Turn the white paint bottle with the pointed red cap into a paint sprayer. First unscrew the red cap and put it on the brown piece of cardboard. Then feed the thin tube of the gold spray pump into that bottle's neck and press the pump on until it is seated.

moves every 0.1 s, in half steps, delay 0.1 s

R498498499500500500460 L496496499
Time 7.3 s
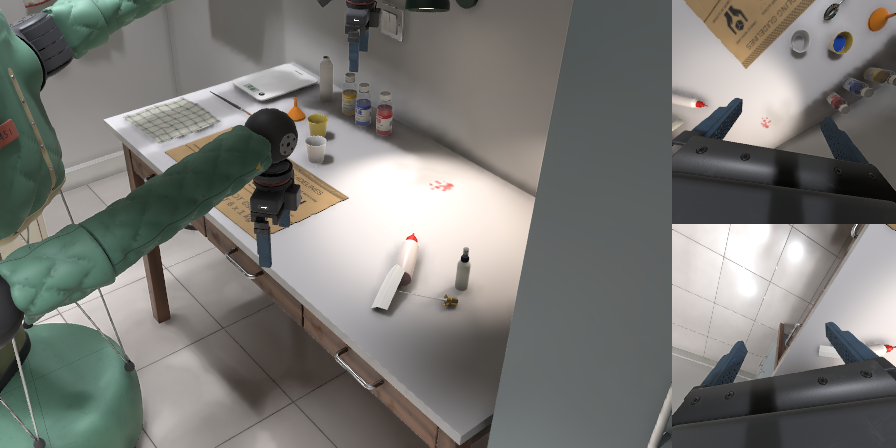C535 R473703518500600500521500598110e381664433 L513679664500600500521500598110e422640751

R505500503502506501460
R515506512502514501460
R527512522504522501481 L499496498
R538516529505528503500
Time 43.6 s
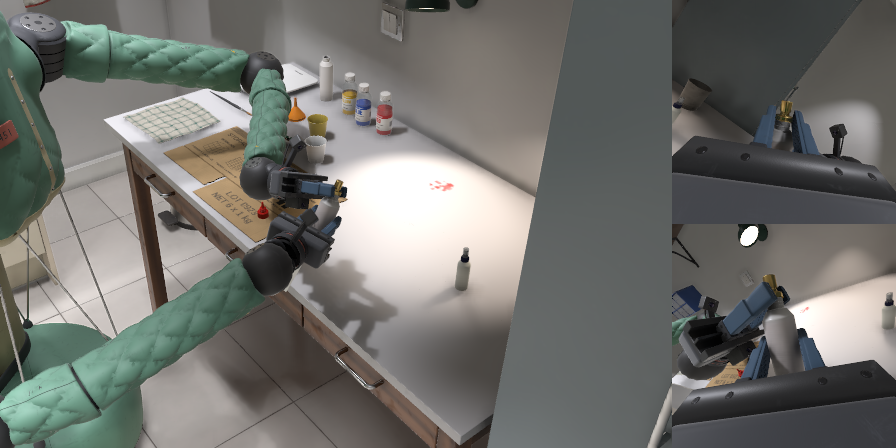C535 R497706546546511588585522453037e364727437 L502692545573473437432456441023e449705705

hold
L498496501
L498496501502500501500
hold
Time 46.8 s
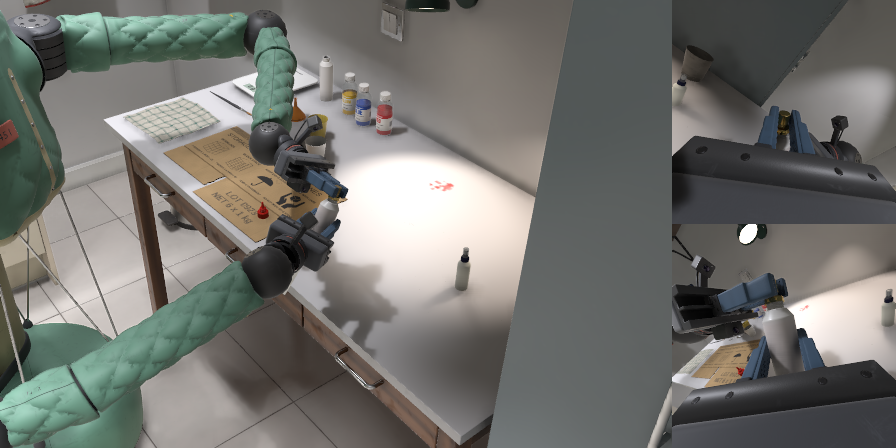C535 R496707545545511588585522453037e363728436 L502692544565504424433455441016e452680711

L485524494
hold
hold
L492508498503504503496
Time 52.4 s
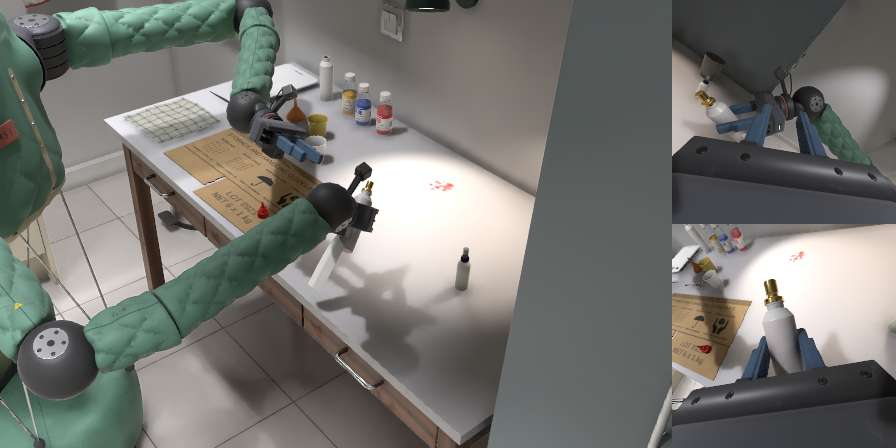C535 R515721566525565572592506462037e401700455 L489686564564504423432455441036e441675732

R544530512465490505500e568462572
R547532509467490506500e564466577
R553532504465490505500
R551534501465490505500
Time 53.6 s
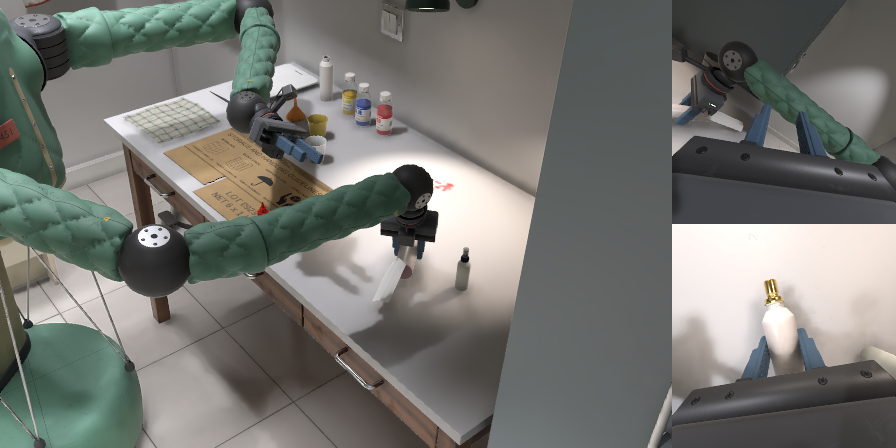C535 R539749569507595529597500477037e425689490 L489686565564504423432455441036e442675732

R498508501
R498500499 L498496499
hold
hold
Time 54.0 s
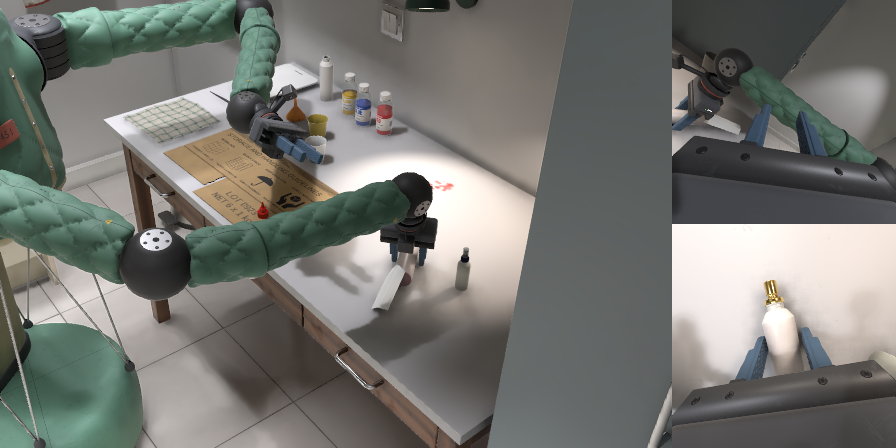C535 R539752569507595529597500477047e425690491 L489686565564504423432455441036e442675732

hold
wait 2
R497498495
hold
hold
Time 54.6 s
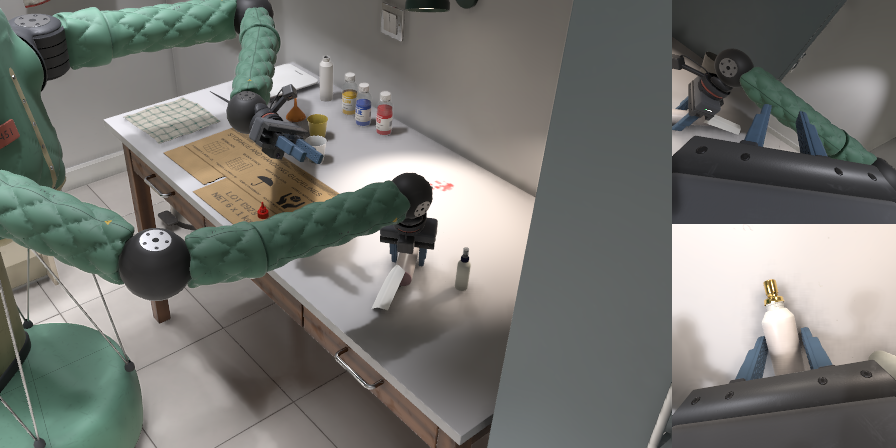C535 R539752569507595529597500477047e425690490 L489686565564504423432455441036e442675732

hold
R496478493
R493456488
R493432486
R493418486501500498523e504466499
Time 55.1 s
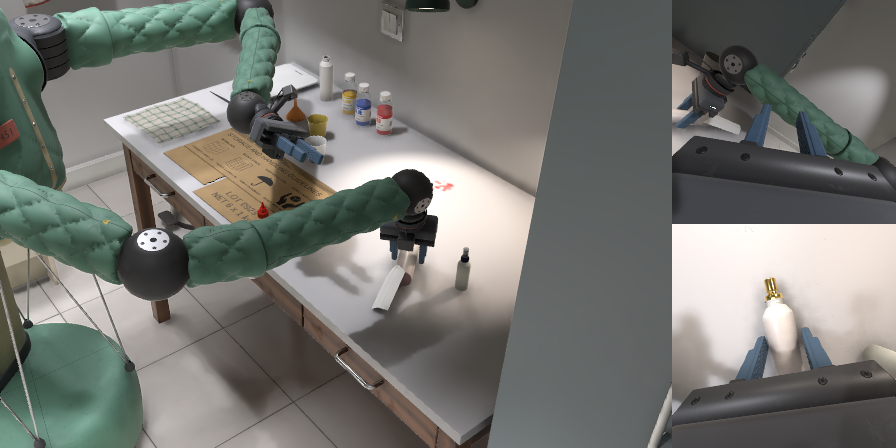C535 R539746567507595529597500477047e424687488 L489686564564504423432455442036e442675732

R495412488
R494420492
R495440495
R497458495
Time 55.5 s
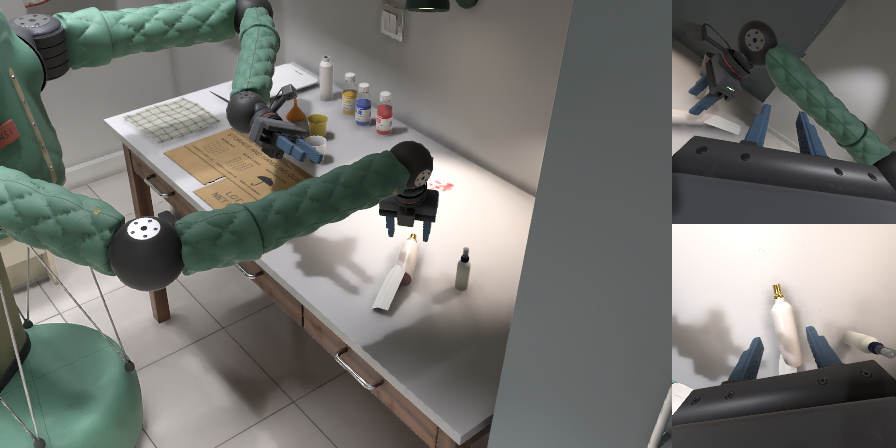C535 R538729565508595529597499477070e424679485 L489686565564504423432455441036e441675732

R497478495
R497490497
hold
hold
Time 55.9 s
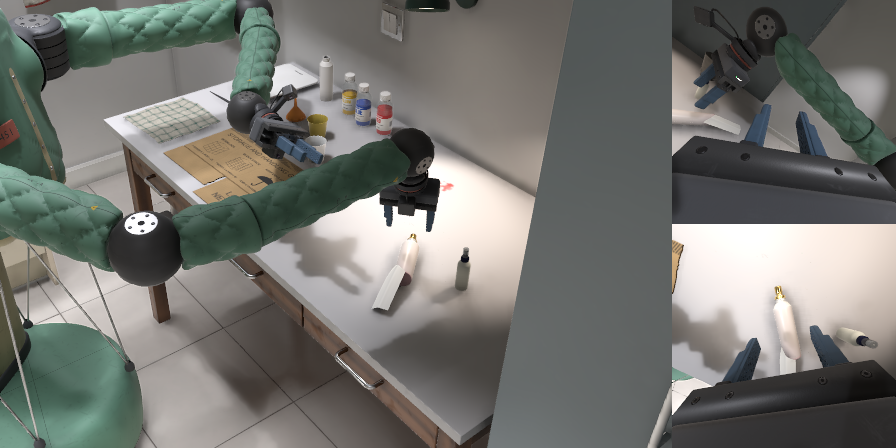C535 R538725565508595529597499477070e423678485 L489686564564504423432455441036e442675732

hold
hold
R498496501
hold
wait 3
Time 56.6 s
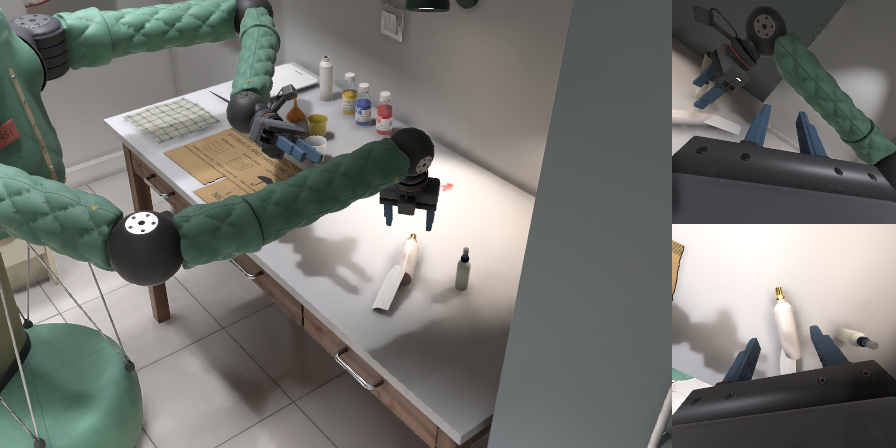C535 R538725565508595529597499477070e424678485 L489686565564504423432455441036e442675732

hold
hold
hold
hold
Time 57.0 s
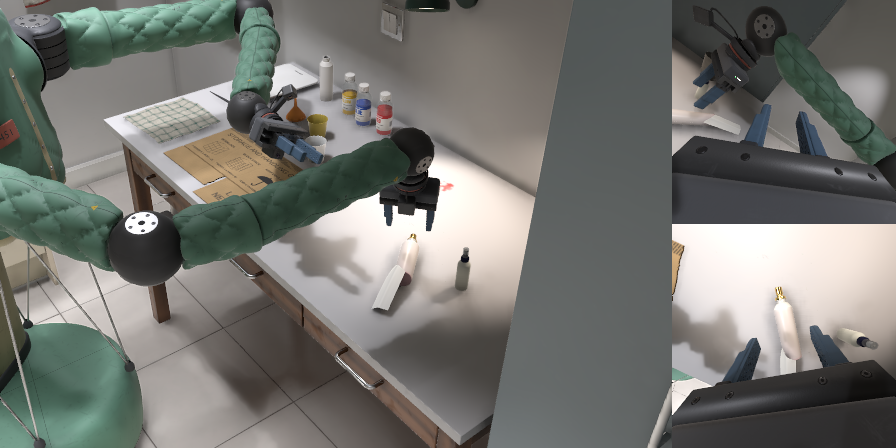C535 R538725565508595529597499477070e424678485 L489686565564504423432455441036e442675732

hold
hold
hold
hold
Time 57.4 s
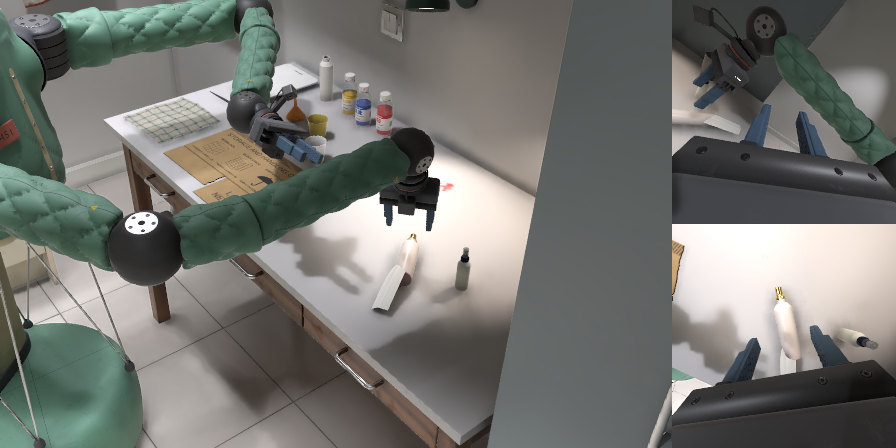C535 R538725565508595529597499477070e424678485 L489686565564504423432455441036e442675732

done
